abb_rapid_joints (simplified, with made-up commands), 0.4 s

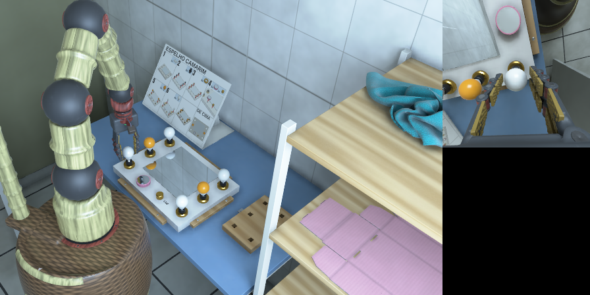R joints -18 8 41 107 1 24 -37, 452 135 108, 0 0 -100, -81 59 0, 54. Torso joints 294. Base. Camera -645 -665 1307, 70 27 -66, 40 -92 5
MoveAbsJ [-17.6,7.6,40.7,106.7,0.6,24.5,-36.8], v10, fine, tool0;
g_MoveTo 54.1;
Set_torso [293.6];
Set_base [0.0,0.0,0.0];

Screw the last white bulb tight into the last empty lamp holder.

MoveAbsJ [-17.8,7.4,40.7,106.8,-0.4,24.4,-90.9], v10, fine, tool0;
Set_base [0.2,0.0,0.0];
